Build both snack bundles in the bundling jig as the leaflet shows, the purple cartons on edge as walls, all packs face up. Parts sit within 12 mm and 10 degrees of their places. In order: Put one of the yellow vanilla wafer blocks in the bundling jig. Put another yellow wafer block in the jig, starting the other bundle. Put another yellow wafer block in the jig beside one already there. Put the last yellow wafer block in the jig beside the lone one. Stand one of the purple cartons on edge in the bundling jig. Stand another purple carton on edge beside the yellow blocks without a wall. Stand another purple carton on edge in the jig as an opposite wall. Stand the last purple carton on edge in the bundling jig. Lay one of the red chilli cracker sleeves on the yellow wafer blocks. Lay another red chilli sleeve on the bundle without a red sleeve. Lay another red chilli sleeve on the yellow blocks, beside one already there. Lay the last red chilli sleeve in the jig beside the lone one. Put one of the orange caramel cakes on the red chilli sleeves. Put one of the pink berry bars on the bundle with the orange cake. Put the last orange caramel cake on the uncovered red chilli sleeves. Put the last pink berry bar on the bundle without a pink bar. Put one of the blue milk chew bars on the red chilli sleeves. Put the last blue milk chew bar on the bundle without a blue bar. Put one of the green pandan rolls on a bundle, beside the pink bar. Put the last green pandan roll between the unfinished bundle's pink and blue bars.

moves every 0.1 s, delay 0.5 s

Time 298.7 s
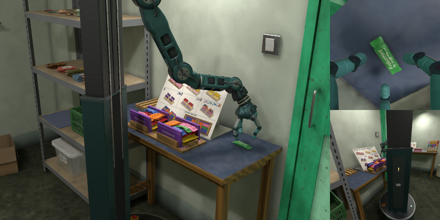C520 R597671628499600500407500537071t500456652i538522653m462522652e520592618

R503529501500498500500t500511500i490494500m510494500
R502528500500498500500t500512500i489494500m510494500
R501517500t500512500i489494500m510494500
R500508500t500512500i489494500m510494500
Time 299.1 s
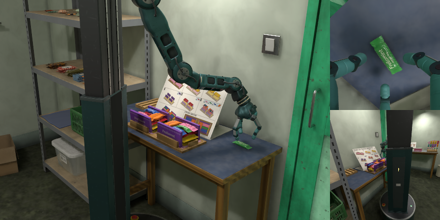C520 R597671629500600500407500537071t500456652i538522653m462522652e520593618

Rt500512500i489494500m510494500
Rt500508500i493496500
Rt500502499i497498499m503498499
Rt500502500i497498499m503498499
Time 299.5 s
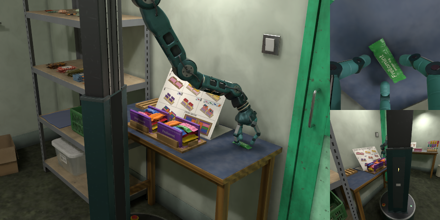C520 R598680629500600500406500535050t500467652i529517653m471517652e527589619

Ri497498499
Rt500502500
R499501500
Rt500501499i498499499
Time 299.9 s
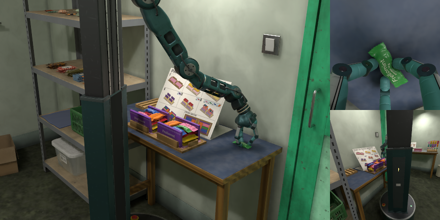C520 R598681629500600500406500535027t500479652i519511653m481511653e527589620

Rm501499500
R500497500
R500492500t500501500
R501483500
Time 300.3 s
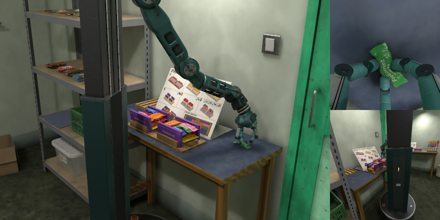C520 R598681629500600500406500535024t500480652i517510652m482510652e527589620

R500477500
R499482500
hold
hold
hold
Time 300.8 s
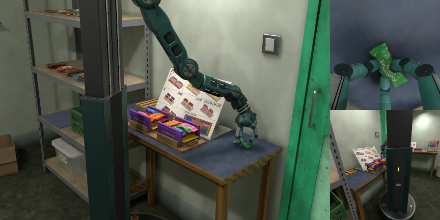C520 R598679629500600500406500535022t500481652i517510652m483510652e524590619

hold
hold
R492493500501504499500
R483485500503510498500
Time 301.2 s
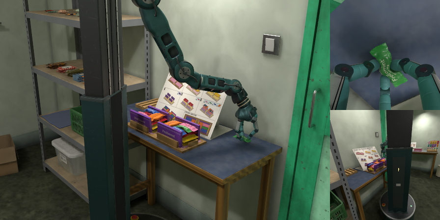C520 R597673629500600500406500535022t500481652i517510652m483510652e522592618

R466478502507520497500
R453473503510529497500
R444472506511534498500
R444473508512535499500
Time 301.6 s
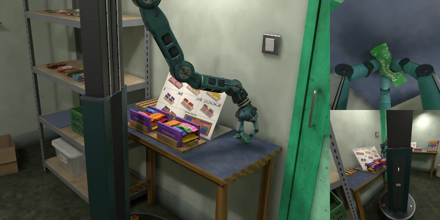C520 R598673629500600500406500535022t500481652i517510652m483510652e522592618

R445476512514535500500
R447479515515535501500
R448484519516535502500
R448488521517535503500
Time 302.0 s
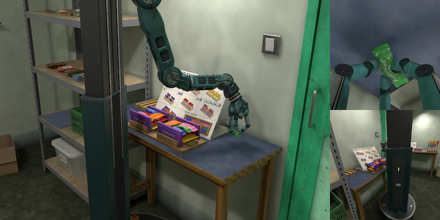C520 R583663630506599510423499563022t500481652i516510652m483510652e501599613

R449492522517534505500
R450496524518533506500
R452500525518531508500
R453503525517530509500
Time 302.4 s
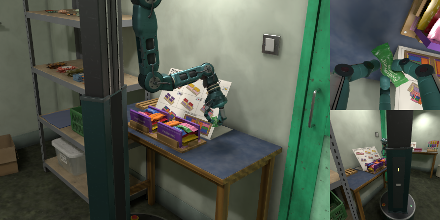C520 R560653635516596524462484591022t500481652i516510652m483510652e484601607

R455504525515530511500
R456505525513529512500
R458505525510528514500
R460504526507528516500
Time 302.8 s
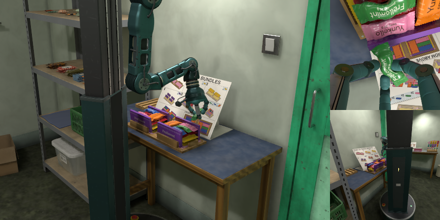C520 R540650645526589537509460591022t500481652i516510652m483510652e474600598

R461503527504528519500
R461502528501528520500
R462501529497529520500
R461500529494530520500
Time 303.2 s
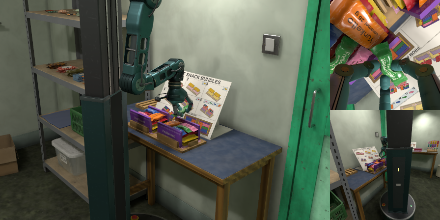C520 R522651655531586542550448569022t500481652i516510652m483510652e473598591

R461499530493532519500
R461498530491532518500
R462498530490532517500
R464500528490530515500
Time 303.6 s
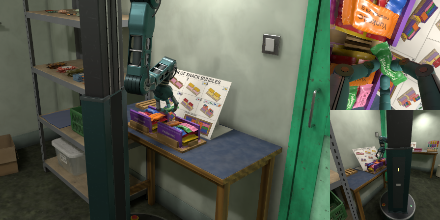C520 R505652666525591533584463540022t500481652i516510652m483510652e480600595

R471505522491524511500
R480510515494517507500
R490515508497509504500
R496519502
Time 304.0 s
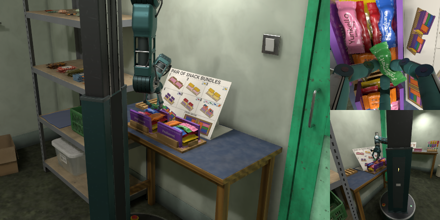C520 R489652677512598513599488501022t500481652i516510652m483510652e485601607

R500520500
R500518500
R500511501
hold
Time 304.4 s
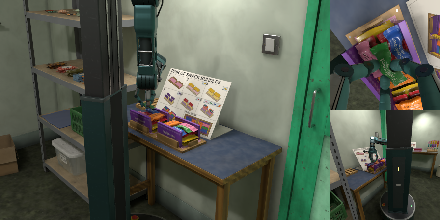C520 R479654684502600500596498473022t500481652i516510652m483510652e486601614

R500500500
hold
hold
R499500499t500498500i501501500m499501500
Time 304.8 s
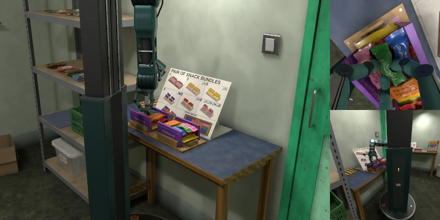C520 R478662685500600499595500470022t500481652i516509651m483510652e486600614

R499499499t500493500i506503501m495503500
R499499499t500491501i508505501m492505501
Rt500492501
hold
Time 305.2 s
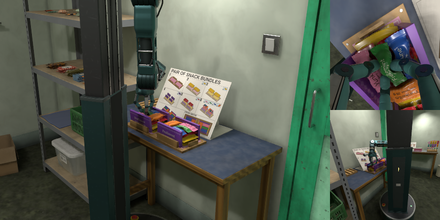C520 R478663685500600500595500470021t500481652i516509651m483510652e486600614

Rt500497500i503502500m496502500
Rt500498500
R500499500t500497500i503502500m496502500
R500492500t500493500i508505500m491505500
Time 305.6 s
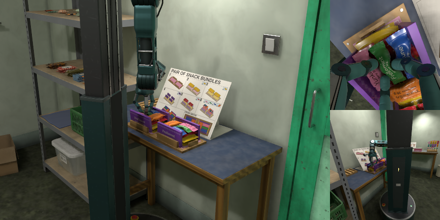C520 R478662684500600500595500470031t500476652i520512652m480512652e486600614

R500484500t500488500i515508500m486508500
R503477501t500485500i515509500m486508500
R508474503t500483500i514508500m487508500
R518473508t500483500i514508500m487508500
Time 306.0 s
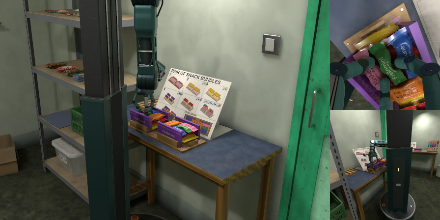C520 R477662684500600500595500470041t500471652i525514652m475515652e486601614

R527475511t500482500i515508500m485508500
R526480511t500482500i516509500m484509500
R520486508t500483500i516509500m484509500
R511492504t500483500i516509500m484509500
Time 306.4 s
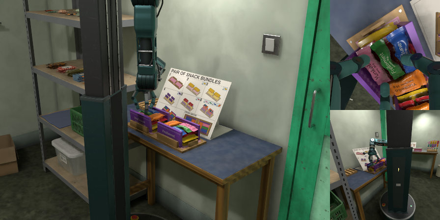C520 R478655685500600500595500470072t500457653i539522652m461522653e486600614

Rt500487500i514508499m486508499
Rt500492500
Rt500494500i504502500
Rt500495499
